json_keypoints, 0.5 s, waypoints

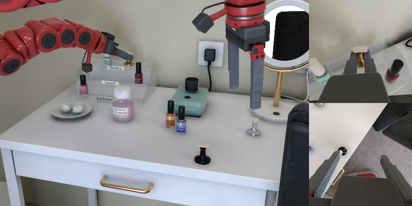R 752 -156 198, 15 4 -99, -26 -96 -8, 80. L 785 444 119, 82 33 -47, 37 -93 0, 12. Camera 280 -650 446, 45 81 -38, 87 -49 0
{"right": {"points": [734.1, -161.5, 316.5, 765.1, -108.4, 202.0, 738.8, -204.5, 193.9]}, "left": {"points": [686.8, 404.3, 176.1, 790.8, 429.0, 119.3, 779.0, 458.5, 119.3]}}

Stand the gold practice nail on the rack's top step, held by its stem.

{"right": {"points": [734.1, -161.5, 316.6, 765.1, -108.3, 202.1, 738.8, -204.5, 194.0]}, "left": {"points": [686.7, 404.8, 161.6, 788.5, 435.0, 104.9, 781.1, 453.6, 105.0]}}
